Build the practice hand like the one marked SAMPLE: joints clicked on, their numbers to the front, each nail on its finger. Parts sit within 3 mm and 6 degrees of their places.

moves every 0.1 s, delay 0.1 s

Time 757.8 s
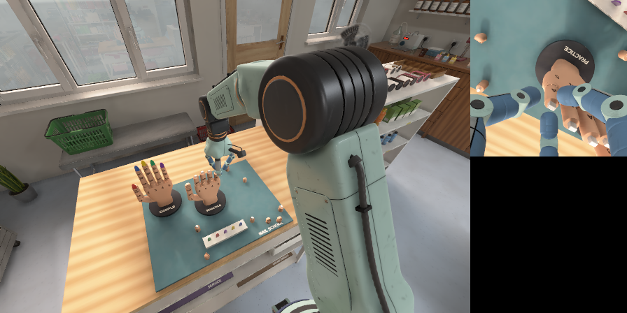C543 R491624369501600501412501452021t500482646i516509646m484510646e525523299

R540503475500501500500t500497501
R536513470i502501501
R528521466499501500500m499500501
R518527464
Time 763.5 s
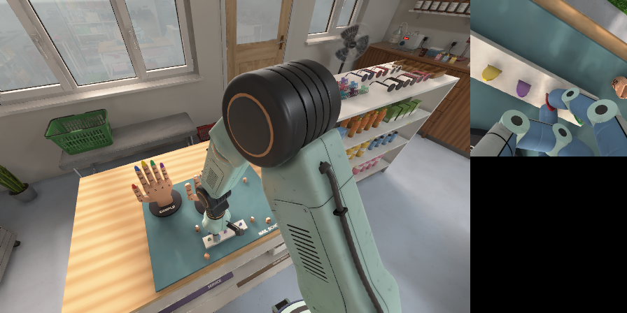C543 R485668329499600500411499455014t500528600i508504647m492504647e512528300

R500495500t500500499i496501498m504498498
R500490500t500499500m504499498
R500483500i495501498
R498476502
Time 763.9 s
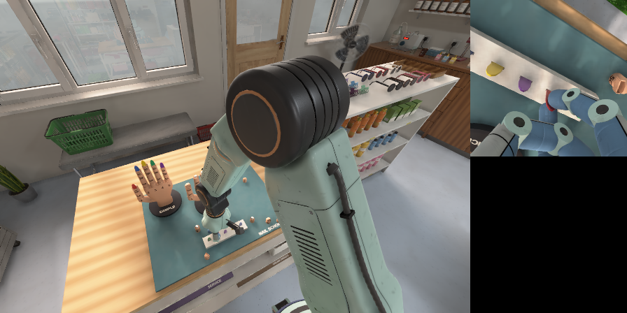C543 R485663329499600500411499455013t500527600i508504647m493504647e514525297

R492469509
R485465516500500499500
R479463523
R475463527501500498500
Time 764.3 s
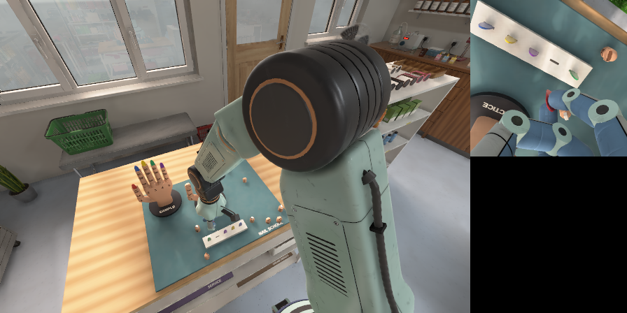C543 R479648336500600500411500455013t500527600i507504647m493504647e518521292

R473463529501500498500
R472465530501501498500
R472467531
R473469530501500499500
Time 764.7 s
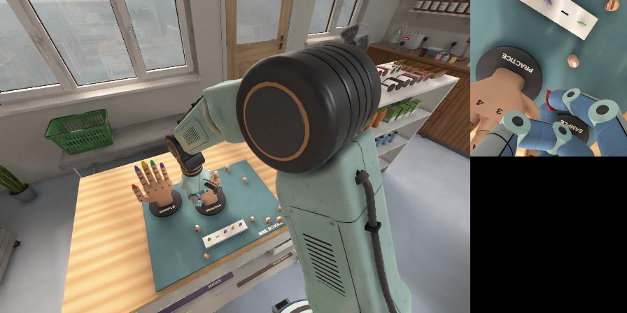C543 R468633349503600502410504456013t500527600i507504647m493504647e515523294

R475474527
R480482522
R487493514
R493501508
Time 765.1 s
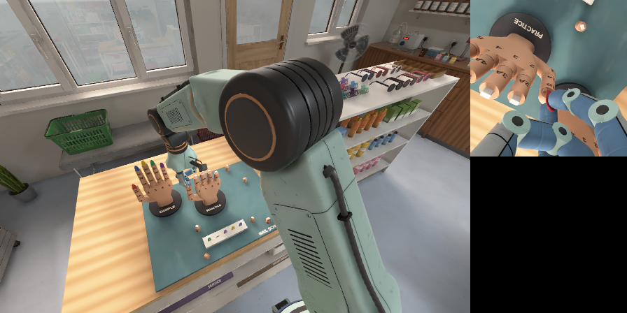C543 R459625358504600502410505456013t500527600i507504647m493504647e511527298

hold
hold
hold
R500503500501500501500
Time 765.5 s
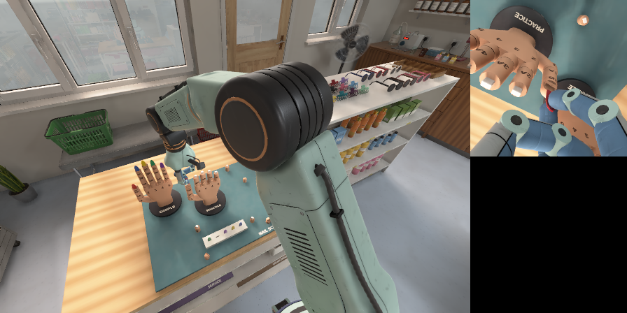C543 R459625359504600502410504456013t500527600i507504647m493504647e510528299

R499506501502500502500
R499508501
R500509501
R500507501
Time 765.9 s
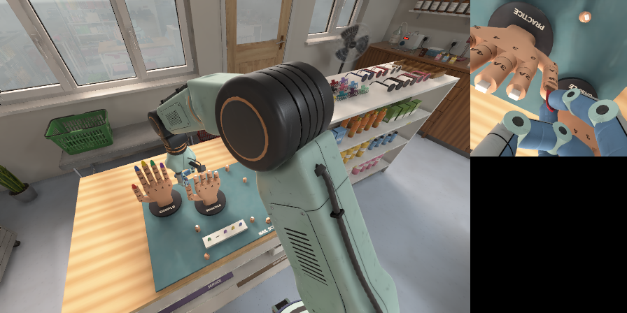C543 R458628359502600504410504456013t500527600i507504647m493504647e510528299

R499504502
R499504501
R500505500
hold
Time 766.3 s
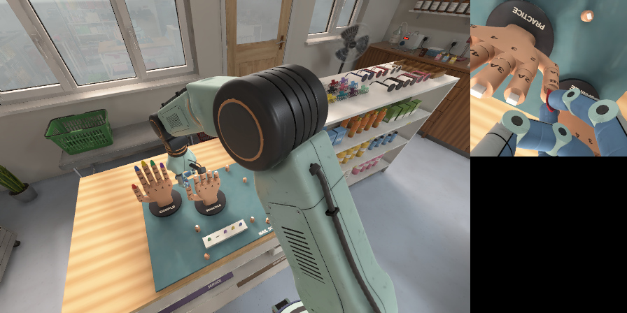C543 R458630360502600504410504456013t500527600i507504646m493504647e509529300

hold
hold
R500502500
R500503500
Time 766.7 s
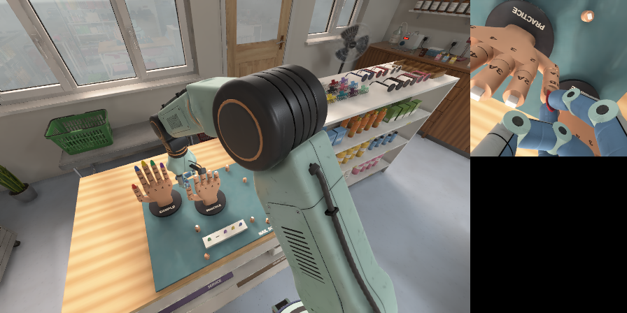C543 R458631360502600504410504456013t500527600i507504646m493504647e509529300

hold
R500502500t500500499i499499500m502499499
hold
Rt500500498i498499500
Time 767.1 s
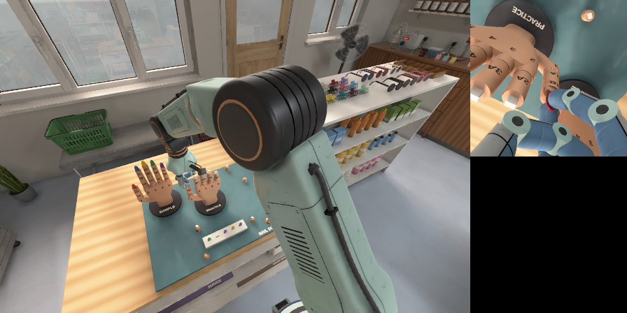C543 R458631360502600504410503456013t500527599i509504647m493503646e509529300

Ri496500499
Ri495501499
Rt500501500i494501498
Rt500501501i493502497
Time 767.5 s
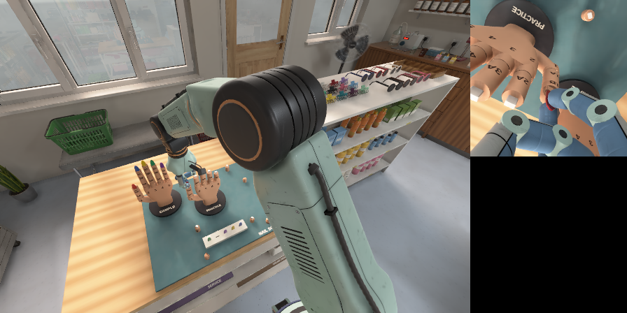C543 R458631360502600504410503456013t500527598i508504647m493503646e509529300

Rt500500501
Rt500499500i494501498
Rt500499500i494501498
Rt500499499i501504500m497501500
Rt500500499
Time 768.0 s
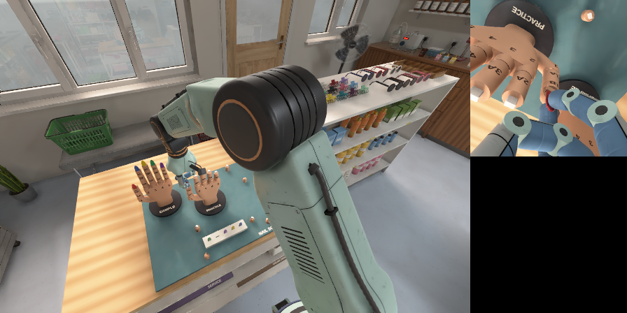C543 R458631360502600504410503456013t500527599i507504647m493504646e509529300

Rt500500499i501504500m497501500
Ri502502500m497501500
Ri503500500
Rt500501501i504499500m497502500
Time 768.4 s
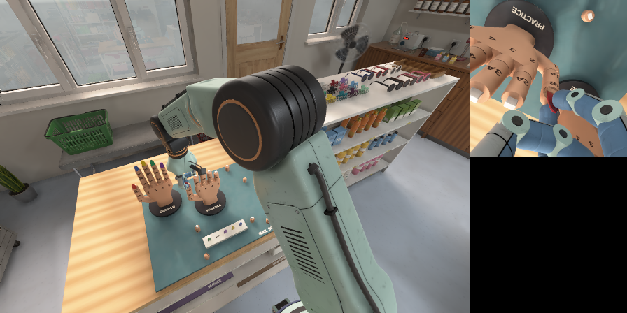C543 R458631360502600504410504456017t500527597i509508647m491504645e509529300

Rt500501502i504500500
Rt500501502m497502500
Rt500500501i502501500m496503501
Rt500499500
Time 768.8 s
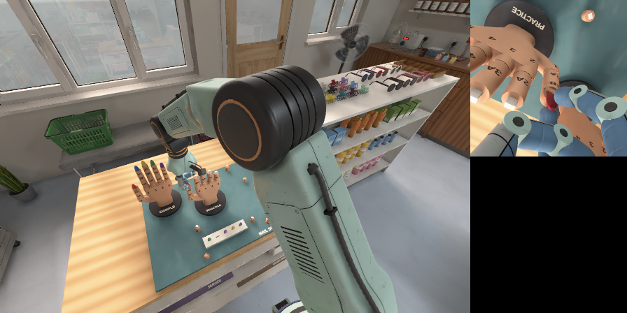C543 R458631360502600504410504456022t500528600i513508647m488506645e509529300

hold
hold
Rt500500499
hold
R500499500t500500499
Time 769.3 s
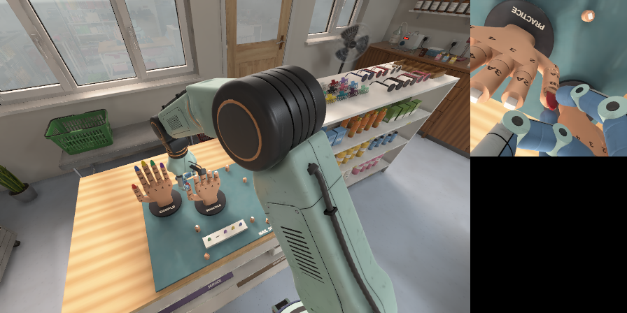C543 R458631360502600504410504456024t500527598i514508647m486508646e509529300

R500493500
R500486500t500500501
R500480500
R500479500t500501502
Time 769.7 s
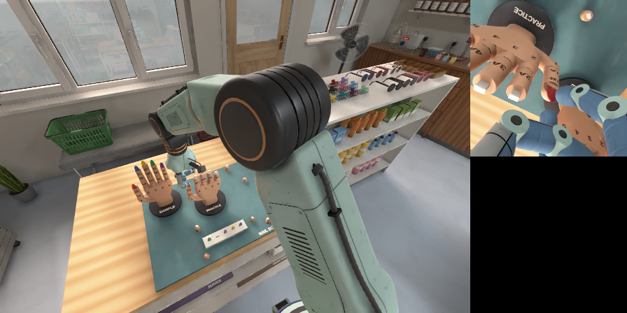C543 R458626360502600504410504456024t500527599i514508647m486508646e510528299

R500486500t500501502
Rt500501503
hold
hold
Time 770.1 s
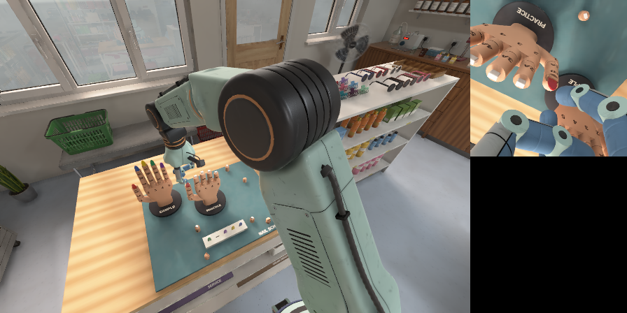C543 R458622360502600504410504456025t500528602i514508647m486508646e511527298

R501493497t500471535i508504500m492504501
R502487492500501500500t500450542i511506499m490506500
R505488483500504500500t500453533i509505500m491505500
R507494475500509500500t500470512i505503500
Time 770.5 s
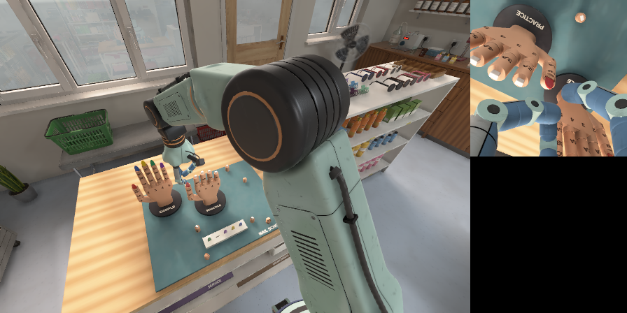C543 R459619356502600504409504458029t500486642i523513646m477513646e513524294

R508504471499516501500t500487503
R509515469499522501500
R508528472499527501500t500498501
R507538476499530501500t500498501
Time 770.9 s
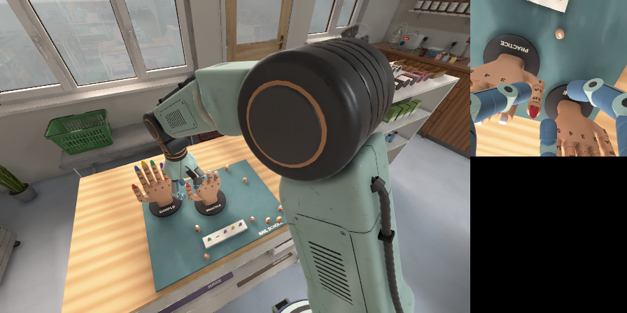C543 R463625343502600503401502488040t500473646i525514647m475514646e517520289

R505544483498531501500
R504547488498532501500
R503545493499529501500
R502543495499525501500
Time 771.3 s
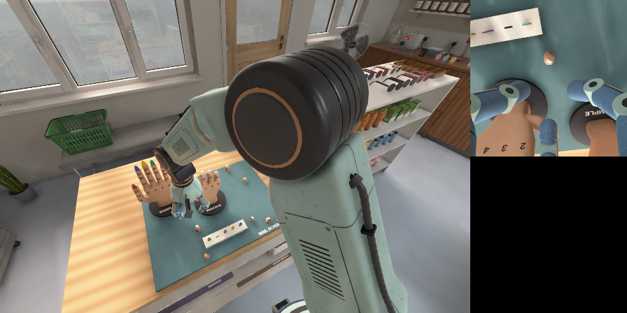C543 R464644338501600501406501533041t500471646i525514647m475514646e512524293

R501538497499517501500
R500531499500509501500
R500523500
R500515500
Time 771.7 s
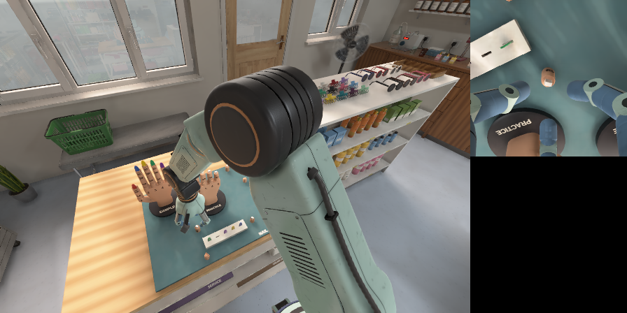C543 R464658337500600500413500549041t500471646i525514647m475514646e507530298

R500507500
hold
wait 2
R500500500
R500504500t500505500i495497500m504498500
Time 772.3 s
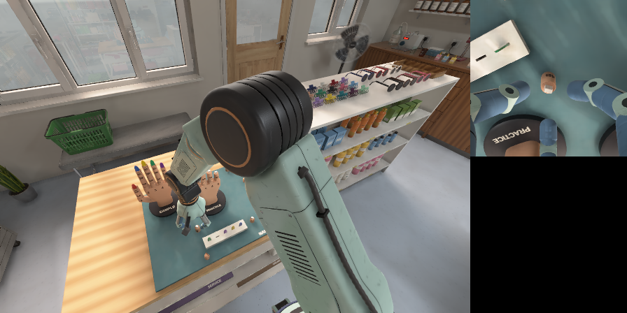C543 R464660337500600500412500548041t500471646i525514647m475514646e506531299

R500511499500499500500
R500517499t500505500m504498500
R500519500500499500500t500505500i495497500m504498500
R500516500t500505500i495497500m504498500
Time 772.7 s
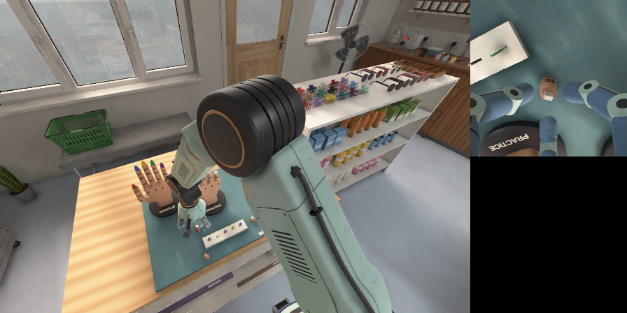C543 R464666336500600500412500547031t500477646i520511647m479512646e503534302

R501511500t500505500i495497500m504498500
R500505500t500505500i495497500m504498500
R500502500t500505500i495497500m504498500
Rt500505500i495497500m504498500
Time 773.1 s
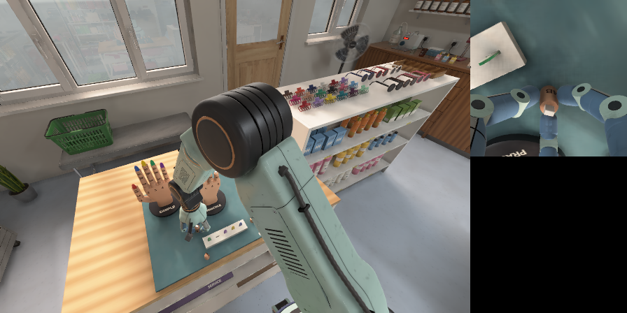C543 R464670337500600500412500547019t500483646i514508647m484510647e502536303

Rt500499500i499500499m504497500
Rt500499500m504497500
Rt500505498i494496497m504498498
Rt500512495i486492493m511494493
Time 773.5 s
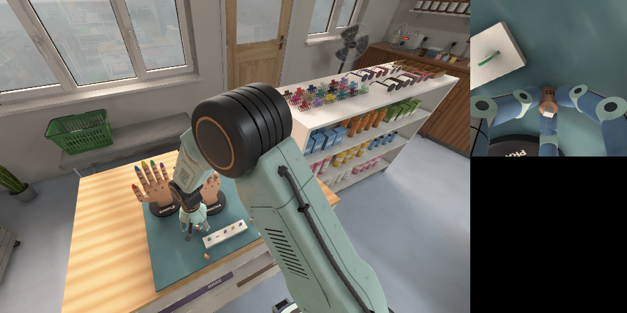C543 R464670337500600500412500547016t500484647i514508647m487508647e502536303

R500494500t500514493i482490490m515492490
R500484500t500513494
R501472501500498500500
R501460503500494500500m514492492
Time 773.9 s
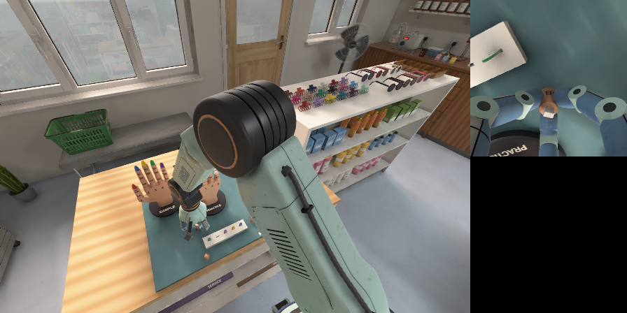C543 R465665337500600500412500547012t500486646i512507647m488507646e505532300

R502452506500489499500
R503448509499484499500i482489489m515491491
R505448515499480499500t500515493i480488488m517490490
R506450520499479500500t500516491i478487486m519489488
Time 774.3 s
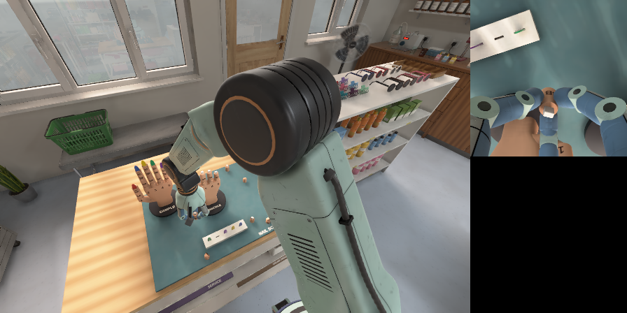C543 R466644340500600500404500529012t500486646i512507646m487507646e514524293

R508453526500479500500t500517491i478487485m520489487
R510456531500479499500
R512461536499479499500i478487485
R513466540499481500500
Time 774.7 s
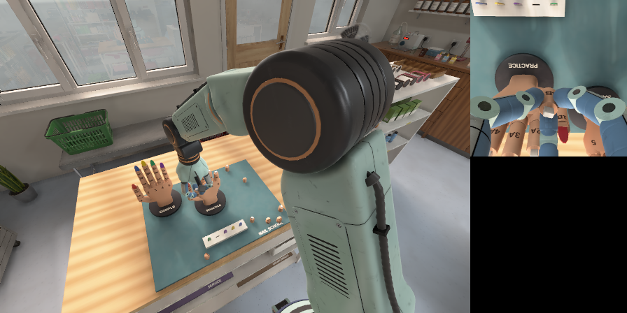C543 R470624352501600499400501498012t500486646i511507647m487507646e519521293

R513474539500486500500
R512483535501492499500
R509492526501496499500
R505501516t500512494i484490490m514492492
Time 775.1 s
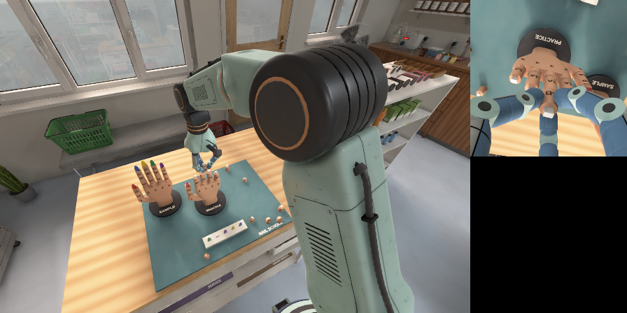C543 R475613367502600499402501480012t500486646i511507647m487507646e519524299

R502504507500500500500
hold
R500501500
hold
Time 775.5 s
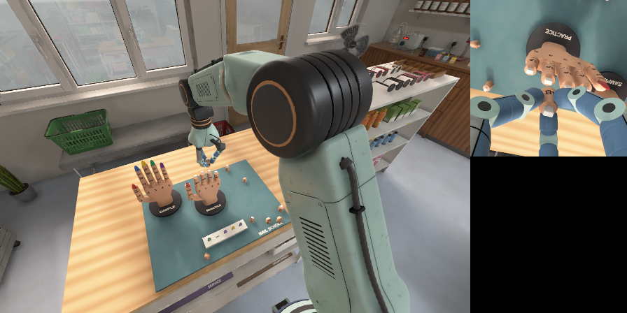C543 R476614370502600499402501479012t500486646i511507647m487507646e519525300

hold
R500505500
R501510499499500500500
R501512499
R500511500499500499500
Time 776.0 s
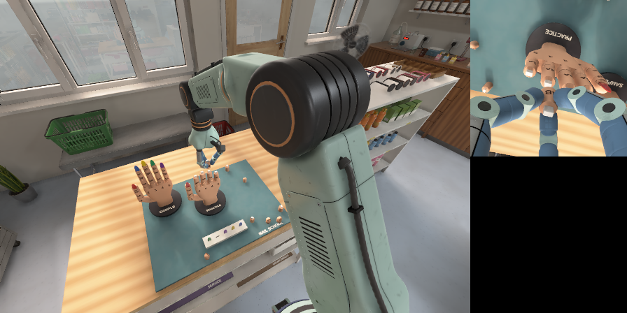C543 R477617370502600498402501479012t500486646i511507647m487507646e519526301

R500510500
R500509500
R500508499
R500507500
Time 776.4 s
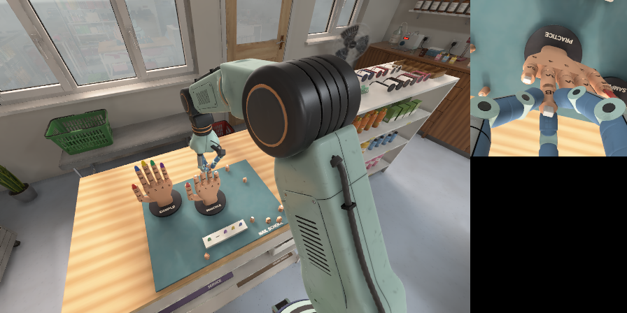C543 R477621370503600497402502479012t500486646i511507647m487507646e518527303

R500504500
Rt500514493i481489488m516492491
Rt500516492i479488487m518491490
Rt500517491i477487485m520490488
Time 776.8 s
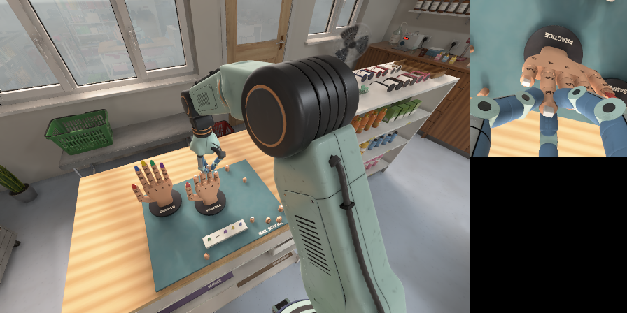C543 R477622370503600498402502479012t500486646i511507646m487507646e518527303

R500504500t499520488i474485480m524487484
R500506500t499529480i465479467m534481472
R500508500t499530479i464478465m535481470
R500511500i464478466
R499513500t499529480
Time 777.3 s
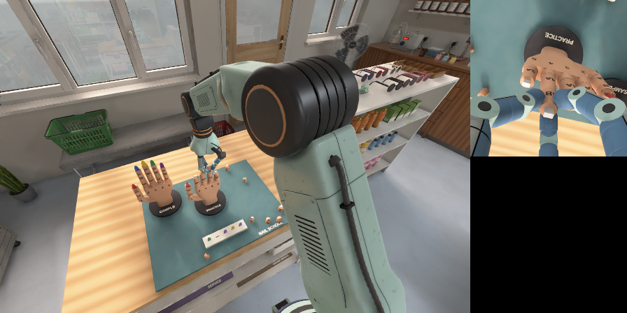C543 R477623370502600498402502479011t500487645i510507646m488507645e517527303

R499515500i464478467m535480469
R499516500
hold
hold
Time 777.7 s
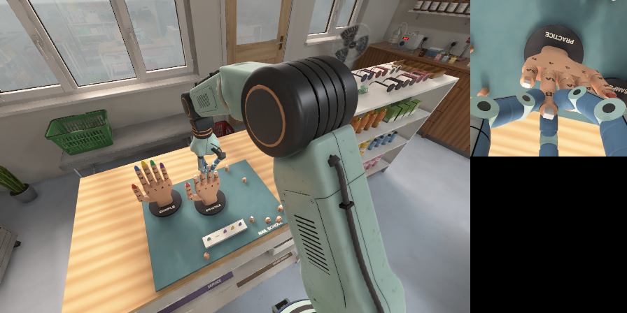C543 R476623370502600498402502479010t500487645i510507645m488507645e517527304

R499509500
R499504500
R499501500
R500499500
R500498500
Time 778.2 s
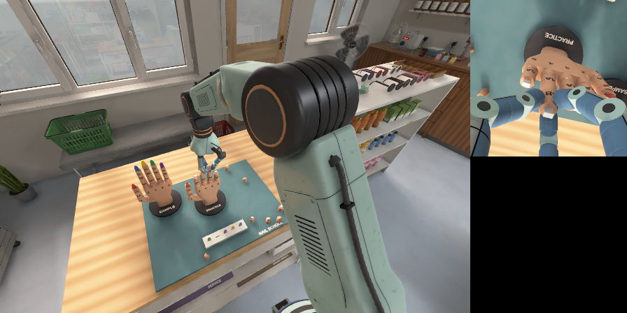C543 R477622370503600497402502479011t500487645i510507646m488507645e518527303

Rt500528482i466479470m532481473
Rt500523486i471482477m527484479
Rt500526484i468480473m531482476
Rt500521488i473484480m526485482
R500500500t500508496i490494494m510495495
R499500501t500499500i501500500m499500500
R498495502t500497500i502501500m498501500
R497490505t500496500i503502500m496502500
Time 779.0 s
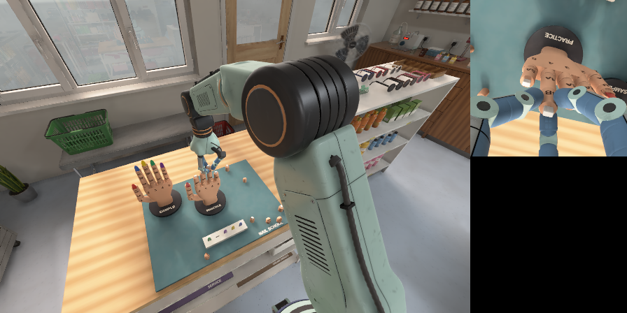C543 R477622370503600497402502479015t500484647i513508647m486508646e517527303

R493493511t500486499i513508499m488507500
R488502520500498501500t500486500i514508499m490506501
R486512529500494501500t500491500i510505500
R486519536500489501500t500498500i503501500
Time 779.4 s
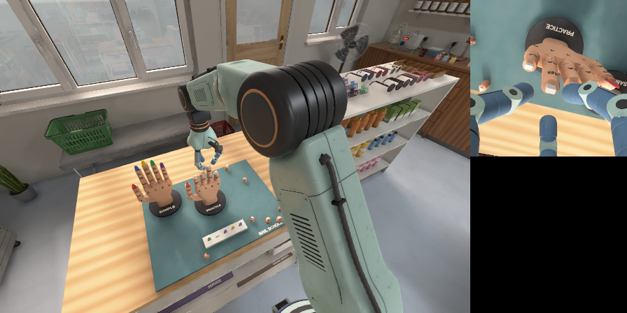C543 R473621376502600497403501477041t500471646i525515646m477513646e514533309

R490526539500485501500t500501500
R496530540501483501500m499501500
R503532540502481501500
R510533539502481502500
